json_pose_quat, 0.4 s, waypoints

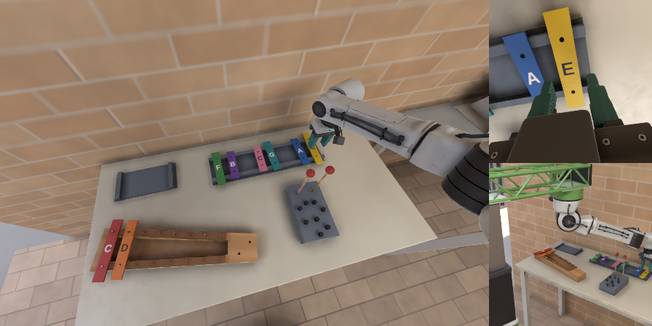R 948 -59 846, 0 0 -100, 26 -97 0, 42. Base. Camera 509 198 1422, 51 3 -86, 5 -100 0
{"arm": {"position": [0.948, -0.059, 0.846], "rotation": [0.001, -0.991, -0.131, -0.001], "gripper": 0.042}, "base": [0.000, 0.000, 0.000]}

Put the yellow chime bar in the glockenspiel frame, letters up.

{"arm": {"position": [0.955, -0.055, 0.808], "rotation": [0.001, -0.991, -0.130, -0.001]}}
